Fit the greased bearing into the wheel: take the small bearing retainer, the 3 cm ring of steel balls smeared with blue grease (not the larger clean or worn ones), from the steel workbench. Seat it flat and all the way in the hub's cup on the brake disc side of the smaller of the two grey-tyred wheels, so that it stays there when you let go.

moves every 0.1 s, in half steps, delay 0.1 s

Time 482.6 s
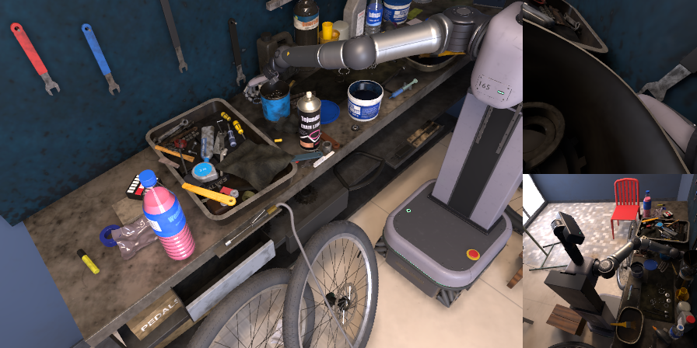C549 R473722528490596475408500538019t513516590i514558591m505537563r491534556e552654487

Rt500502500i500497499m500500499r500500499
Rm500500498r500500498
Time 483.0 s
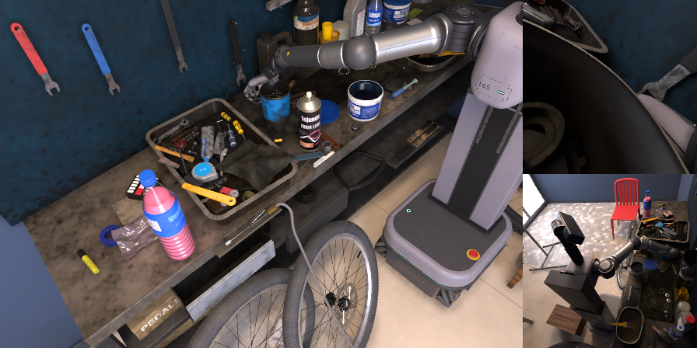C549 R473722528490596475408500538017t514517591i514558591m505537562r491534555e552654487

R502502499t500505499i501493498m500500497r500500498
Ri501492498r500501498
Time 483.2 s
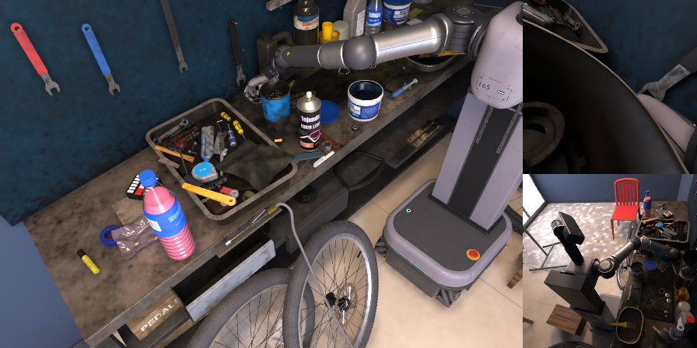C549 R473722528490596475408500538017t514518591i514558592m505537558r491534552e552654487

Rt500506498i501492497m500500497
hold
Rt500507497i501490496m500500497r500501498
hold
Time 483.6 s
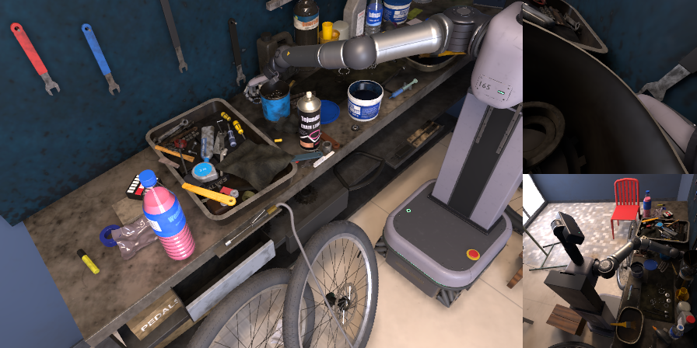C549 R473722528490596475408500538017t514518591i514558592m505537555r491536550e552654487

Rt500509497i502489496r500501498
hold
Rt500510497i502488495m500501498r500500498
R502500499
R502496499
R502490499
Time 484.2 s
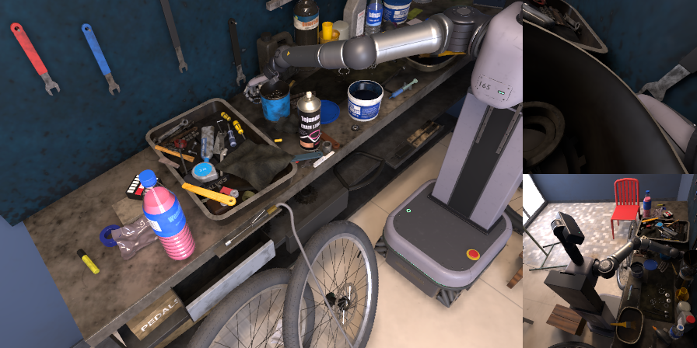C549 R473722528490596475408500538017t514518591i514558592m505538554r491536548e552654487

R502480499
R502470499t500507497i502491497m500500499r500501499
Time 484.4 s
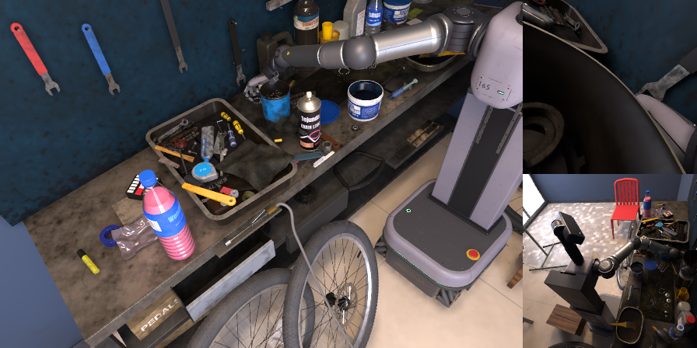C549 R473722528490596475408500538017t514518591i514558592m505538553r491536548e552653487

R500458500t500504498i501494498
R499446498
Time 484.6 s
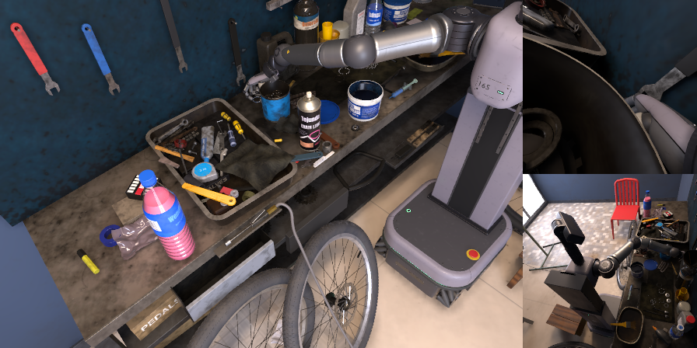C549 R473719528490596475408500538017t514518591i514558592m505538553r491536547e552651486

R498432501
R500420500
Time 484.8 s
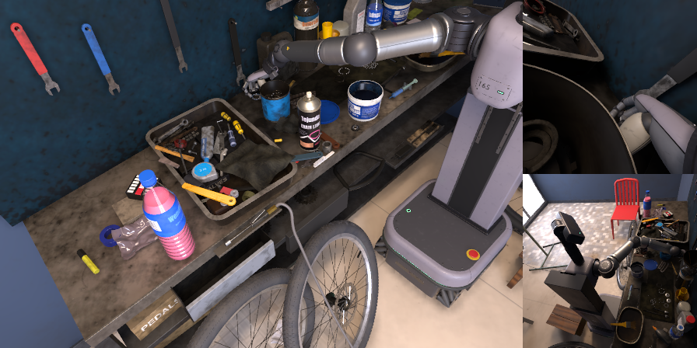C549 R473715528490596475408500538017t514518591i514558592m505538552r491537547e553648485

R500410500
R502408499
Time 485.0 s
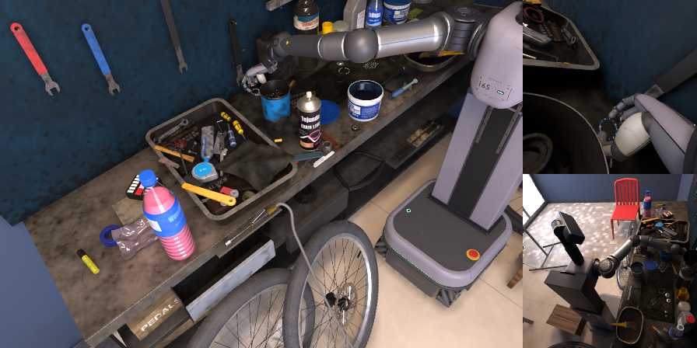C549 R472708528490596475408500538017t514518591i514558592m505538552r491537547e553644485

R502416499
R502428499
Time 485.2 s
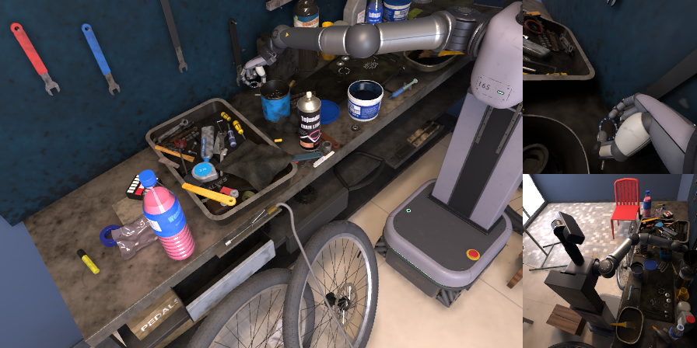C549 R472702528490596475408500538017t514518591i514558592m505538552r491537547e553642484

R503450501
R502468499
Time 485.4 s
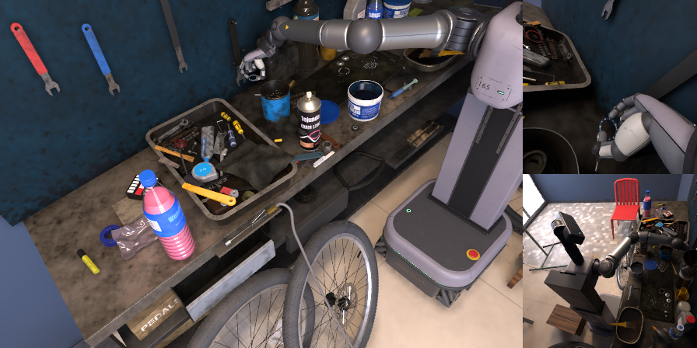C549 R472695528490596475408500538017t514518591i514558592m505538552r491537547e554638484

R502484499
R502490499
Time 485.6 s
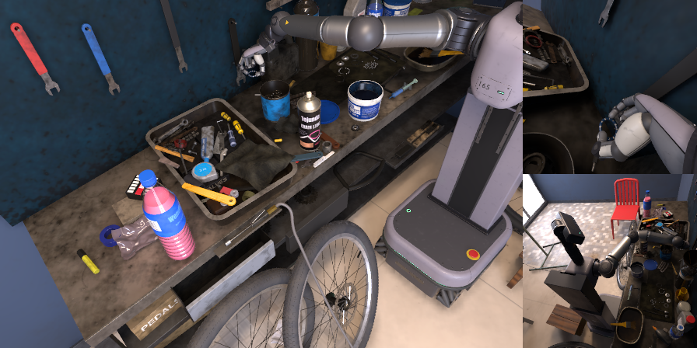C549 R472693528490596475408500538017t514518591i514558592m505538552r491537547e554637484

hold
hold
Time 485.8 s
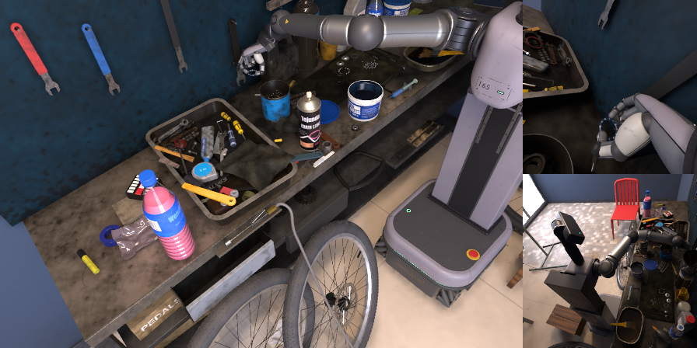C549 R472692528490596475408500538017t514518591i514558592m505538552r491537547e554637484

hold
R507480477502500503500
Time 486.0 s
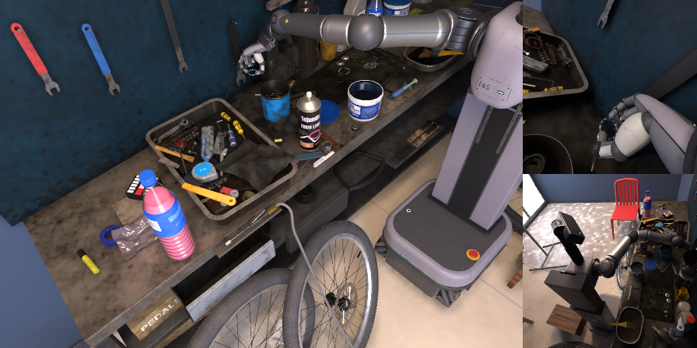C549 R472692528490596475408500538017t514518591i514558592m505538552r491537547e554637484

R511460455502502506500
R516436425500504512500
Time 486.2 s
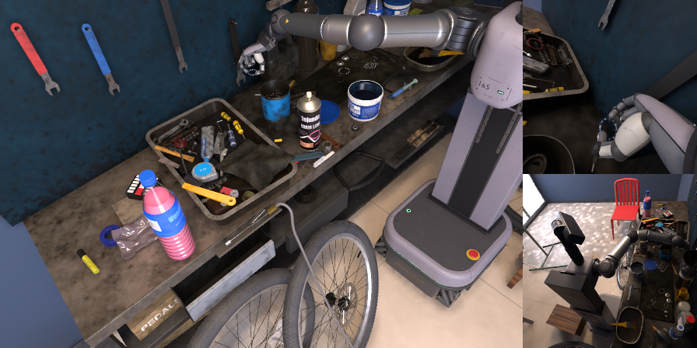C549 R473691526489596475408499538017t514518591i514558592m505538552r491537547e555637483

R521420406500504514500e545466412
R523410395501502516500
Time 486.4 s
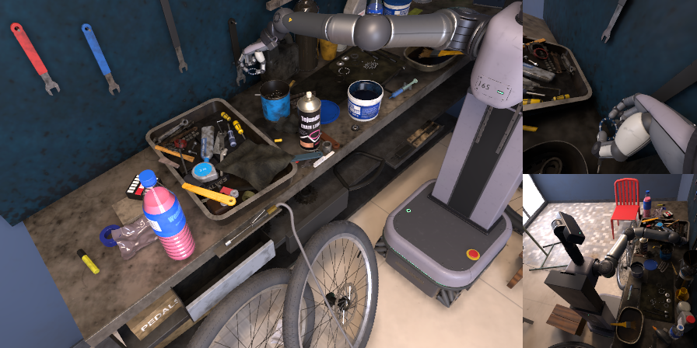C549 R474684518484596476408495540017t514518591i514558592m505538552r491537547e559632474

R524408389502498518500
R523410388505492518500
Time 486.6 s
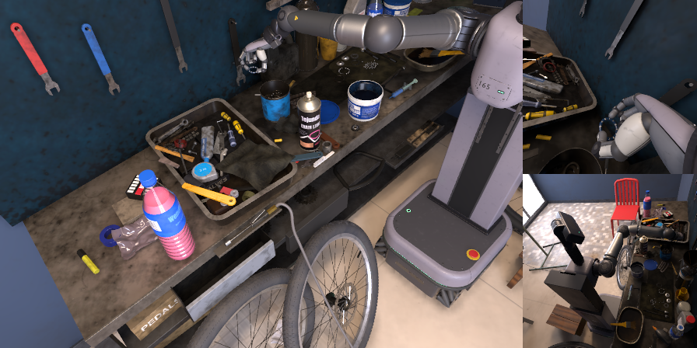C549 R475678511481595476409492540017t514518591i514558592m505538552r491537547e561631469

R524416392506488517500
R520440423
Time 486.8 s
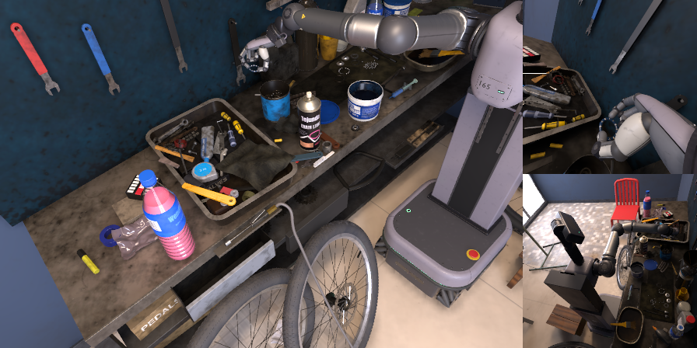C549 R477669500475594477408485537017t514518591i514558592m505538552r491537547e570627459

R512468459
R506488487501498502500
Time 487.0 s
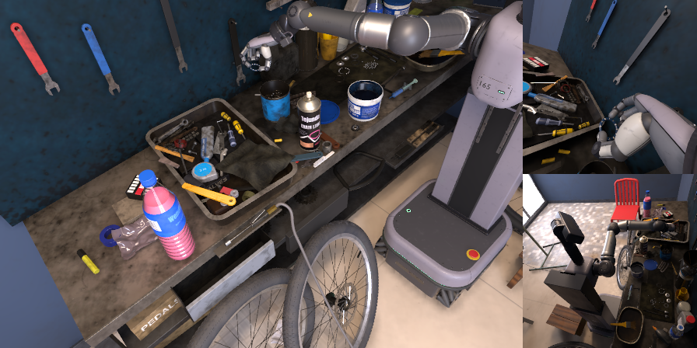C549 R478666495474594478408482535017t514518591i514558592m505538552r491537547e572626457

hold
hold
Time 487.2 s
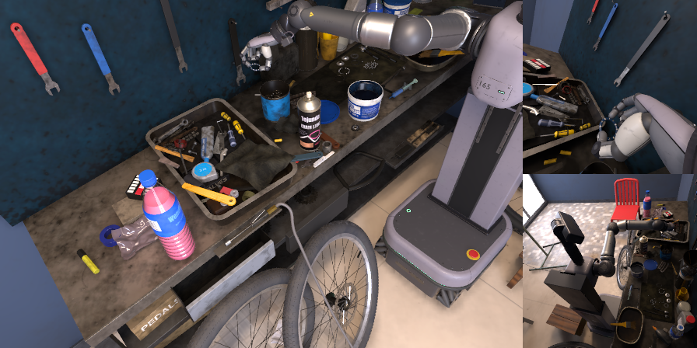C549 R478665495473594478408482534017t514518591i514558592m505538552r491537547e573626456

hold
Re502488506
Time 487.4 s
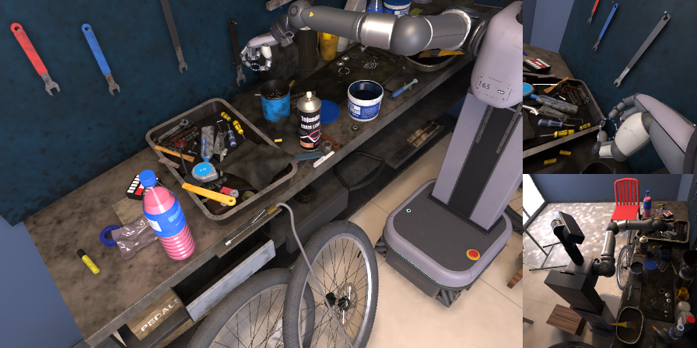C549 R478665494473594478408482534017t514518591i514558592m505538552r491537547e573625456

Re507458519
R501498502e513430535
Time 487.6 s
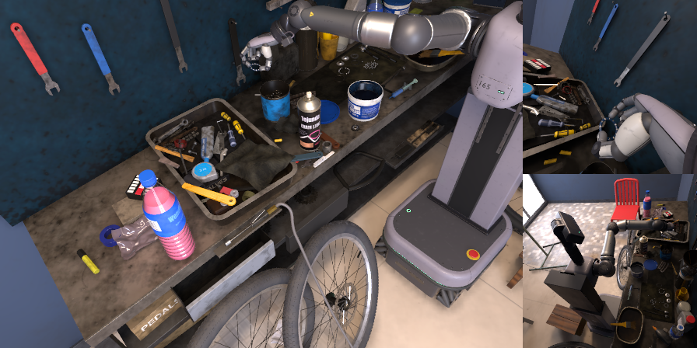C549 R478665495473594478408482534017t514518591i514558592m505538552r491537547e574623457

Re515414550
Re517414560
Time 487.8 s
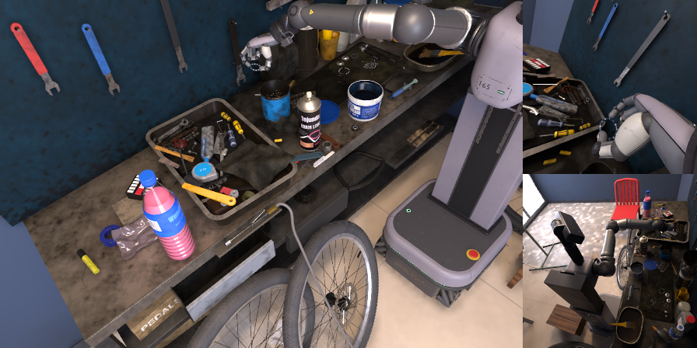C549 R478665495473594478408482535017t514518591i514558592m505538552r491537547e575616461

R503498498e515418569
Re515426576
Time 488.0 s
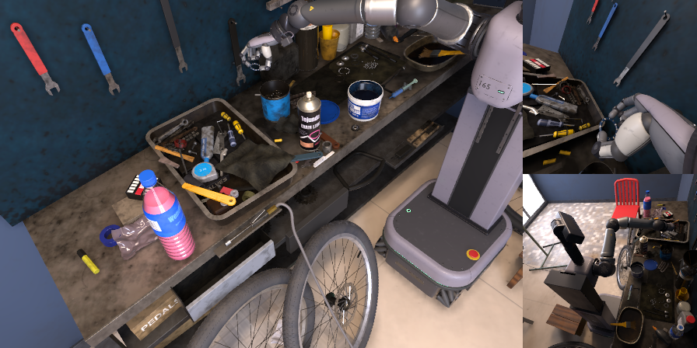C549 R478665495473594478408482535017t514518591i514558592m505538552r491537547e575613463

Rt499504498e511434581
Re510446582
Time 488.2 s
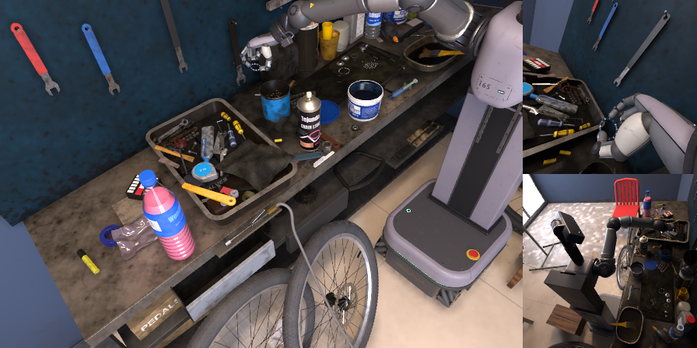C549 R478665495473594478408482534017t514518591i514558592m505538552r491537547e577606469

R502496489498500501500e509458570
R509494466490498499500e513472542
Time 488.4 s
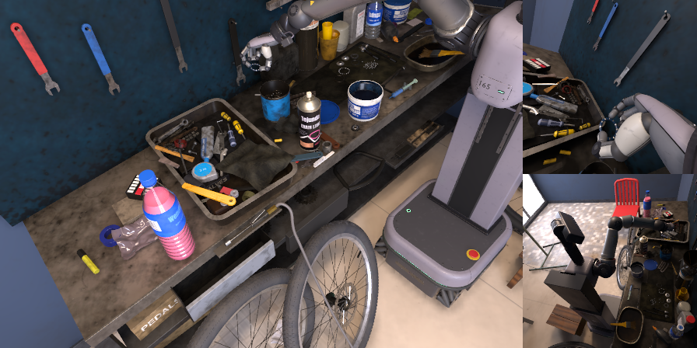C549 R478665495473594478408482534017t514518591i514558592m505538552r491537547e578601476

R516494435485496498500e516482511
R523492402486490500500
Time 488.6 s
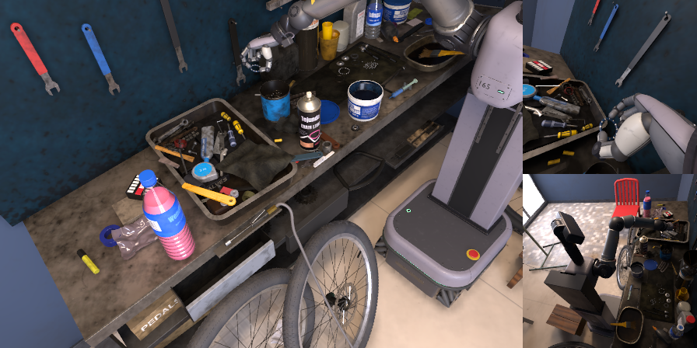C549 R479665490474593474408484534017t514518591i514558592m505538552r491537547e579598481

R527492376491484501500
R530492362500480504500
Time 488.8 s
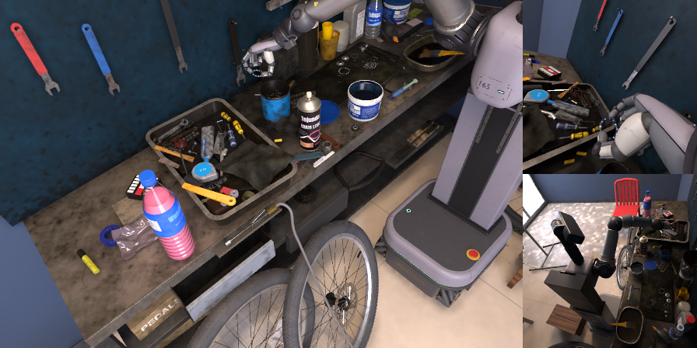C549 R481664483474592470407485533017t514518591i514558592m505538552r491537547e580597480

R531494356510476508500
R533494355519472511500e538504447
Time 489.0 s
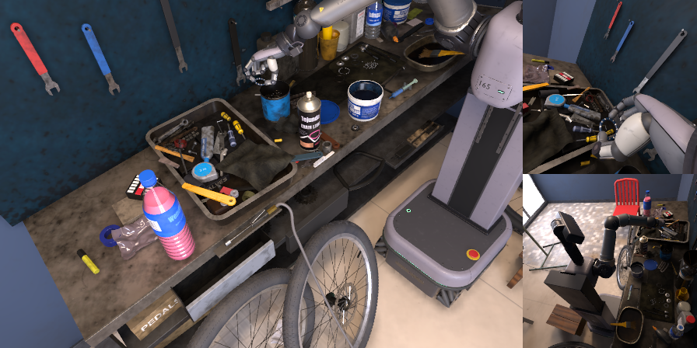C549 R483664472475592469405483527017t514518591i514558592m505538552r491537547e583597476

R534494357524468515500e535504454
R535494361527466520500e531504463
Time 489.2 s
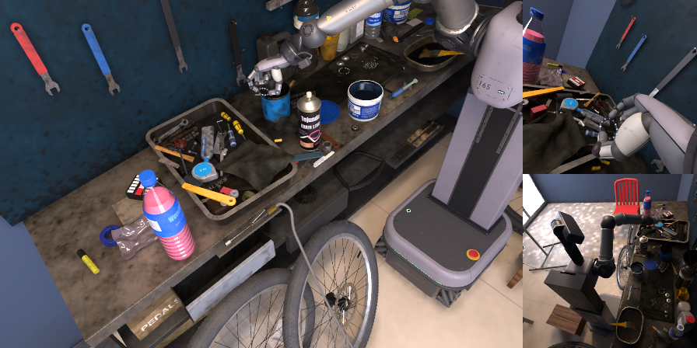C549 R486664460474593473404479518017t514518591i514558592m505538552r491537547e586597471

R535498366528466522500e525502472
R538508374530466521500e513500487
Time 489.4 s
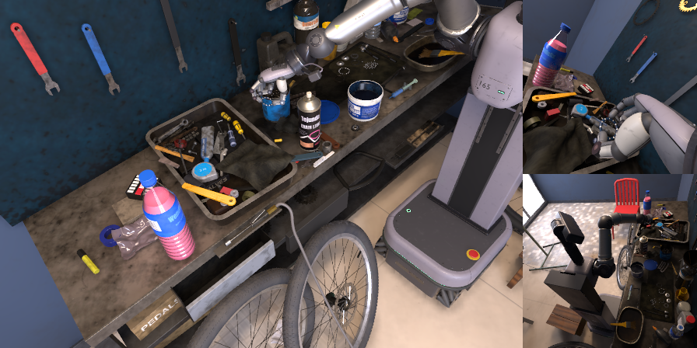C549 R488663448471593477404472506017t514518591i514558592m505538552r491537547e589598467

R542518380532468520500e505502492
R549532390532468517500e499506491
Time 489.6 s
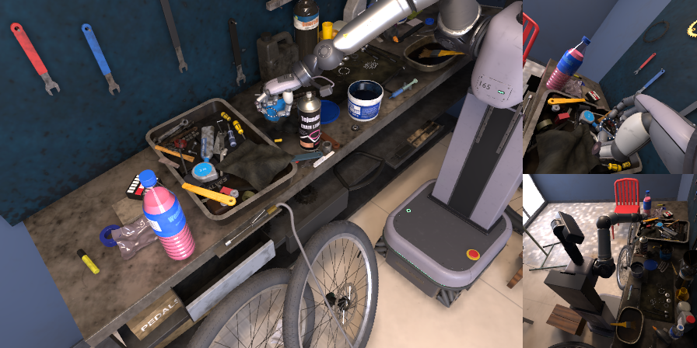C549 R492665436467593485407465491017t514518591i514558592m505538552r491537547e591598465

R555548401534468516500e500514481
R561568413535468513500e500520474
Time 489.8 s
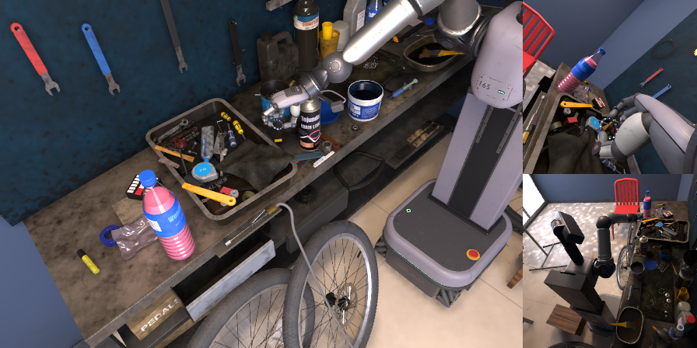C549 R495667429464593489409463483017t514518591i514558592m505538552r491537547e591598465

R564582426535468511500e500526467
R568592435536468508500e492528472
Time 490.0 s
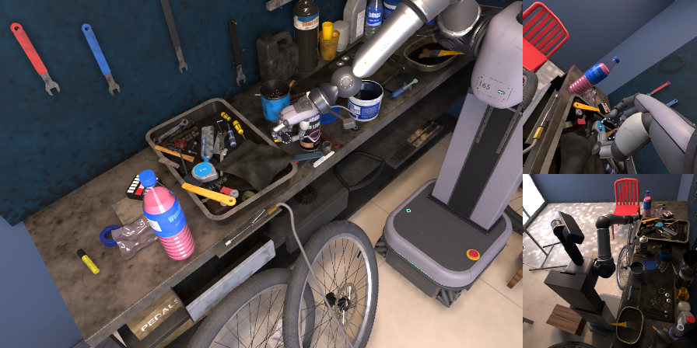C549 R500673422461592495413462470017t514518591i514558592m505538552r491537547e591600463

R570598443536468508500e489532472
R574602448536468508500e480536477
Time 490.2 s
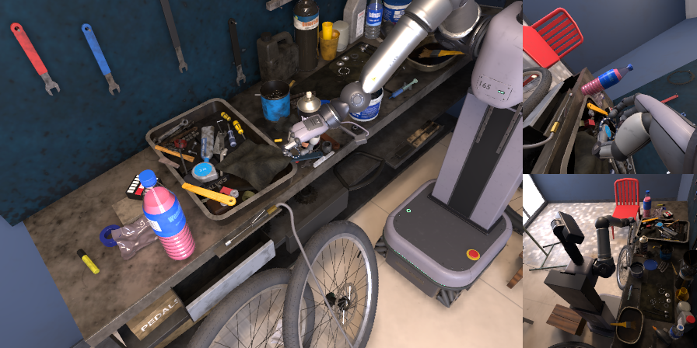C549 R506683416459591503418464456017t514518591i514558592m505538552r491537547e590604459

R575604450536466508500e477542475
R573606451536466508500e474548474
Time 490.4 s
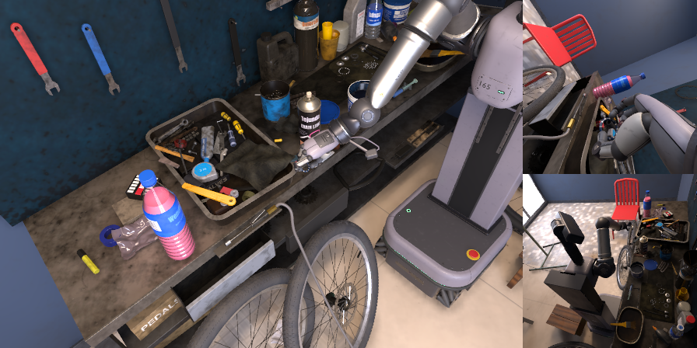C549 R512692412456589508423468444017t514518591i514558592m505538552r491537547e589607457

R572606454534466509500e473554472
R574608453534466509500e475562468
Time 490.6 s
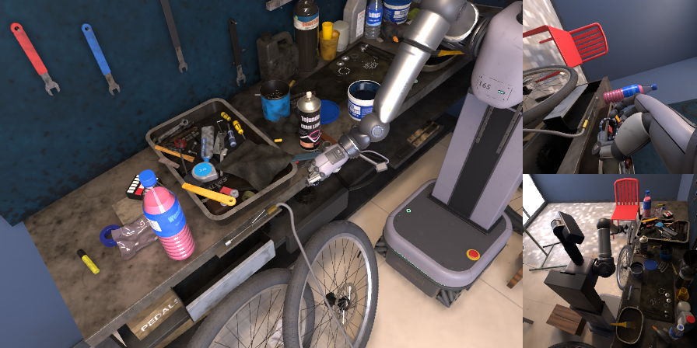C549 R518701408453587513430472434017t514518591i514558592m505538552r491537547e587611454

R576608451534466512500e473570470
R576608451533466514500e472582471
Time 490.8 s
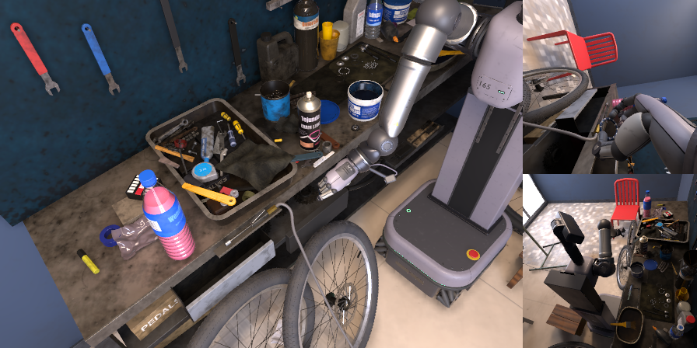C549 R524710404449584517438477425017t514518591i514558592m505538552r491537547e585617451

R576608451534466516500e478590469
R577612450534470516500e486602466
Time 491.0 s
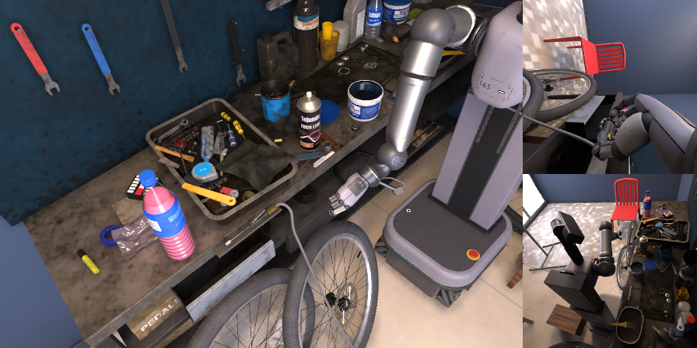C549 R530719400443580520447482417017t514518591i514558592m505538552r491537547e582624449

R579614449535472521500e495618463
R581616448534478523500e503632467
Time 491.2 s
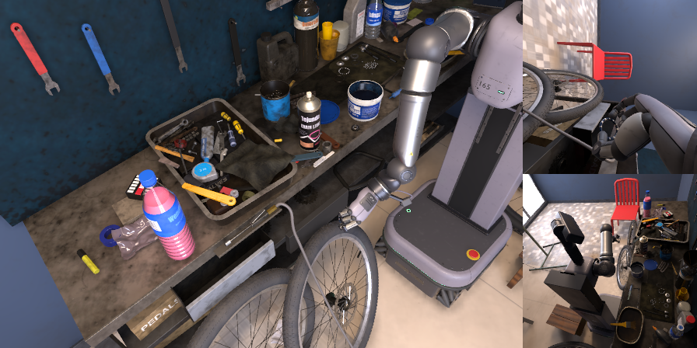C549 R535726397439576522453487413017t514518591i514558592m505538552r491537547e582629447

R577614450533486526500
R573608451530500528500t499504497e534670478
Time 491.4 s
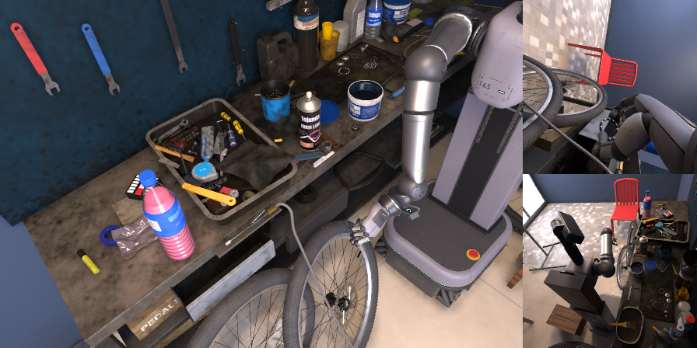C549 R541736392432569525459493409017t514518591i514558592m505538552r491537547e582639444

R566596455526512529500t499506497i501493498e551682491
R554578465519520526500t499507497i501491497e566676503
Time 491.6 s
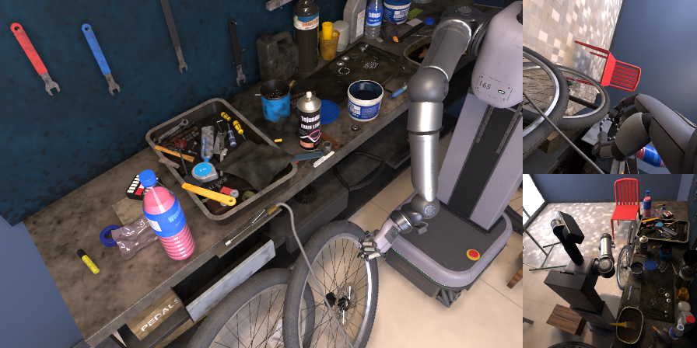C549 R548747387426559532459498409017t513518591i514558592m505538552r491537547e586661441

R538558481514520522500i502490496e581646508
R523532492509514513500t500508496i502488495e562592508
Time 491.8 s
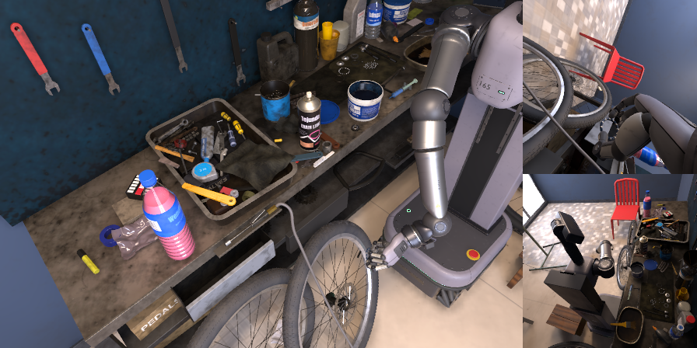C549 R552752385425552540453499412017t513519591i514558592m505538552r491537547e593674441

R511514498t500510496
Rt501507497i502489496
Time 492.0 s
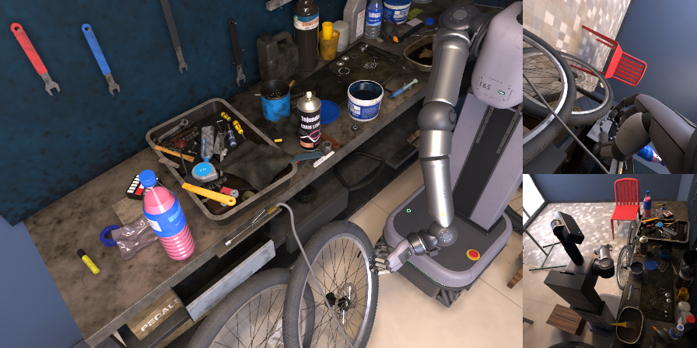C549 R553754385425550543451500413017t513519591i514558593m505538552r491537547e596678442

Rt500504498i501493497
Rt500503498
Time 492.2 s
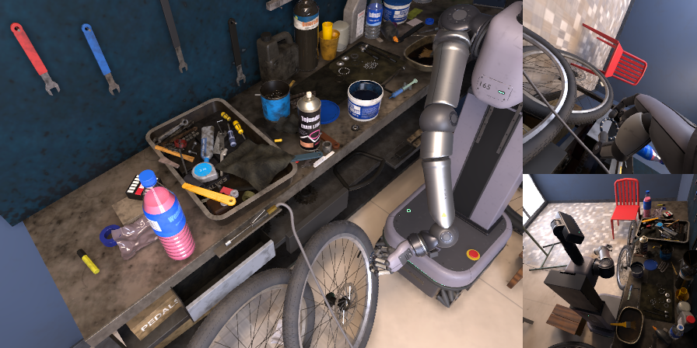C549 R553754385425549543450500413017t513519591i515558593m505538552r491537547e598680442

hold
R500500500
